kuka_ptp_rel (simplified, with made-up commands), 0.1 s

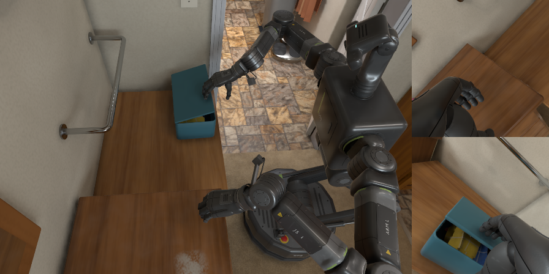R joints 97 68 -90 131 48 -65 65, 476 -228 181, 15 2 -99, 98 13 15, 85, tips 15 -3 125, 21 97 125, 4 97 125, -12 97 122, -28 97 106. L joints 100 75 -79 119 74 -71 39, 481 313 238, 0 0 -100, -99 12 0, 50, tips 15 -14 124, 21 -79 125, 4 -80 125, -13 -80 121, -27 -81 110. Torso joints 198. Base. Camera 544 628 1021, -2 -60 -80, -100 -1 3

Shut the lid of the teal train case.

R: PTP_REL {A1 -0.16, A2 0.08, A3 -0.09, A4 -0.28, A5 0.66, A6 0.18, A7 -0.37}
R: GRIP(84.6)
